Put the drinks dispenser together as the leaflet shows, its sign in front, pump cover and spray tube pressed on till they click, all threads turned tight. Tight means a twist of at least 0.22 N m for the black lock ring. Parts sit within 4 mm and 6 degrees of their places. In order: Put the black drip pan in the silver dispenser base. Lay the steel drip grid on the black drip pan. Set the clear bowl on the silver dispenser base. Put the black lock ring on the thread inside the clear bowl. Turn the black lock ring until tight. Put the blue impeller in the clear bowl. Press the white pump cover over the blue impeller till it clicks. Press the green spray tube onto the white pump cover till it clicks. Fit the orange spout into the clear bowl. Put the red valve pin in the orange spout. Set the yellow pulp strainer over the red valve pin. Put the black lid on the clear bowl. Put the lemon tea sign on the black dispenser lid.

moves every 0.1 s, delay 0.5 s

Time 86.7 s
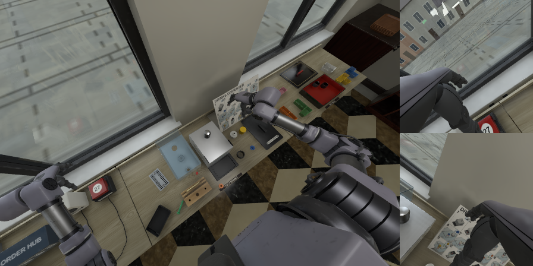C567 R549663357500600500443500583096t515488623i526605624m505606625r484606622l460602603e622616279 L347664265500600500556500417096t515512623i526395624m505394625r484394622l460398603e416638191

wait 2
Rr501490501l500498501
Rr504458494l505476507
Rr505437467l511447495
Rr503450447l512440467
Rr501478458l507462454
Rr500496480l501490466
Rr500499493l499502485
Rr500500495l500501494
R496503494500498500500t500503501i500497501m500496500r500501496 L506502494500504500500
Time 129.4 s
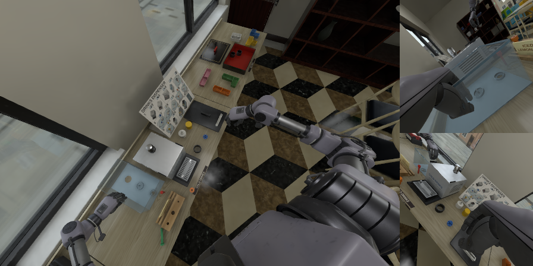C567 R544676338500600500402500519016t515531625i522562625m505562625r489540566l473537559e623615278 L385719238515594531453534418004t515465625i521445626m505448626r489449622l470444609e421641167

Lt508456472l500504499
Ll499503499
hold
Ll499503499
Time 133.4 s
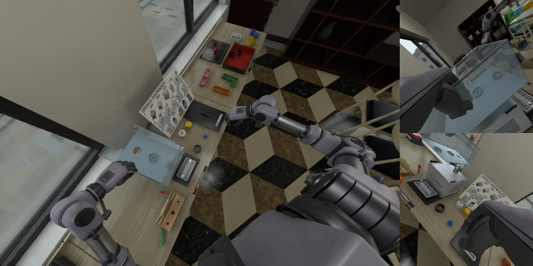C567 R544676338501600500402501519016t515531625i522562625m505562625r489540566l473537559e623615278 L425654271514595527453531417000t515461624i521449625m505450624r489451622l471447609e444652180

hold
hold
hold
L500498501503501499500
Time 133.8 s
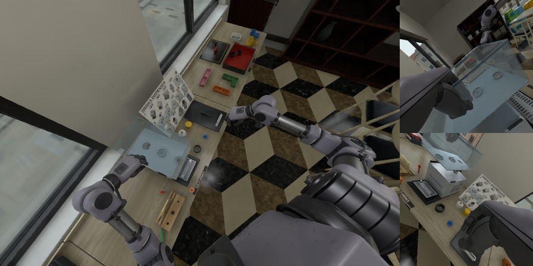C567 R544676338500600500402500519016t515531625i522562625m505562625r489540566l473537559e623615278 L432658277514595528453531417000t515461624i521449625m505450624r489451622l471447609e459654191

L500500501502502499500
L499502500502502499500
L499503501502503499500
L499503501
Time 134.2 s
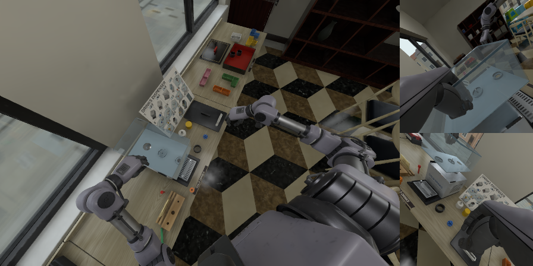C567 R544676338500600500402500519016t515531625i522562625m505562625r489540566l473537559e623615278 L433660277514595528453531417000t515461624i521449625m505450624r489451622l471447609e460654190

L500503501503501499500
L500503500
L500503499
L499502500
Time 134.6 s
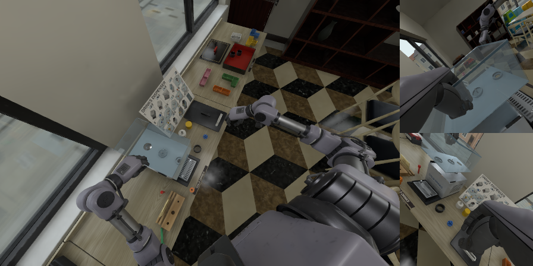C567 R544676338500600500402500519016t515531625i522562625m505562625r489540566l473537559e623615278 L432661277515595528452531418000t515461624i521449625m505450624r489451622l471447609e459654189

L500502501
L500503501
L500503500
L500503500
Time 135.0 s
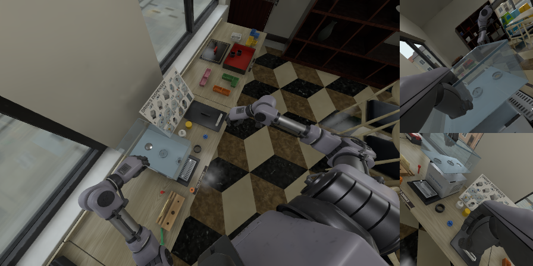C567 R544676338500600500402500519016t515531625i522562625m505562625r489540566l473537559e623615278 L432663277515595528450532419000t515461624i521449625m505450624r489451621l471447609e458654188

L500502500
L500503501
L500503501
L500503501
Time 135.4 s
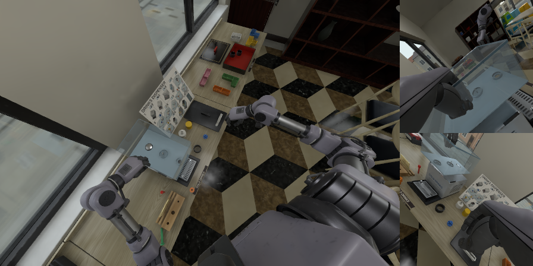C567 R544676338500600500402500519016t515531625i522562625m505562625r489540566l473537559e623615278 L432665277515595528450532419000t515461624i521449625m505450624r489451621l471447609e459655188

L500503500
L499504500
L499504500i498520489r501509495
L500503501
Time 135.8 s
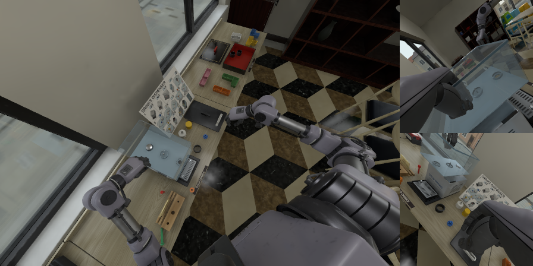C567 R544676338500600500402500519016t515531625i522562625m505562625r489540566l473537559e623615278 L432667277515595528450532419000t515461624i521449625m505450624r489451622l471447609e459655187

L500503501
L500503501
L499503501
L500503501
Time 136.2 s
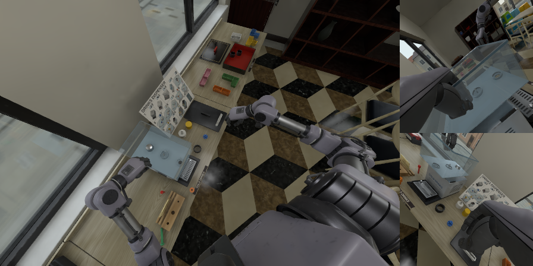C567 R544676338500600500402500519016t515531625i522562625m505562625r489540566l473537559e623615278 L432670277515595528450532419000t515461624i521449625m505450624r489451622l471447609e460655187

L500503500
L500503500
L499503500
L500503501
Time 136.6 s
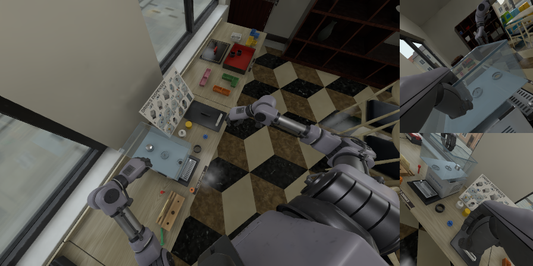C567 R544676338500600500402500519016t515531625i522562625m505562625r489540566l473537559e623615278 L432672277515595528450532419000t515461624i521449625m505450624r489451621l471447609e460655186

L500503501
L500503501
L499503500
L500503500
